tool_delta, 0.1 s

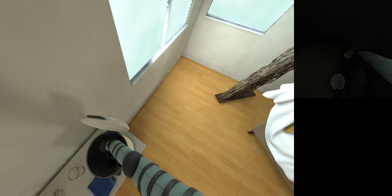R -264 966 -26, -3 93 37, 2 38 -93, 37, tips 15 20 124, 23 74 126, 5 71 126, -12 65 122, -32 66 109. Base. Camera 1839, 0 90 44, 100 0 0

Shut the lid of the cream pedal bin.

R500500500500500500514t500494500i501505500m500509500r499513500l497512500 B500500500
